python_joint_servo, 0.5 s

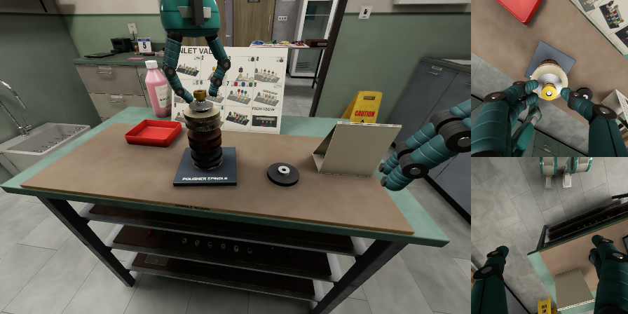R joints 97 56 -83 122 91 -79 -4, 370 -107 196, 0 0 -100, 0 100 0, 126, tips 0 -75 146, 12 74 147, -12 74 147. L joints 83 72 -71 106 91 -84 -164, 462 266 202, 0 0 -100, 81 -59 0, 34, tips 0 26 145, 12 -25 147, -12 -25 147. Torso joints 469. Base. Camera 184 41 307, 70 38 -60, 47 -88 0
right.servo_j([1.695, 0.977, -1.449, 2.128, 1.581, -1.372, -0.063])
right.gripper.move(0.126)
right.move_thumb(0.000, -0.075, 0.146)
right.move_index(0.012, 0.074, 0.147)
right.move_middle(-0.012, 0.074, 0.147)
left.servo_j([1.451, 1.263, -1.231, 1.844, 1.597, -1.462, -2.865])
left.gripper.move(0.034)
left.move_thumb(0.000, 0.026, 0.145)
left.move_index(0.012, -0.025, 0.147)
left.move_middle(-0.012, -0.025, 0.147)
torso.move(0.469)
base.move(0.000, 0.000, 0.000)

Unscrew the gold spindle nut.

left.servo_j([1.450, 1.262, -1.230, 1.844, 1.596, -1.463, -2.822])
left.gripper.move(0.020)
left.move_thumb(0.000, 0.019, 0.145)
left.move_index(0.012, -0.017, 0.147)
left.move_middle(-0.012, -0.017, 0.147)
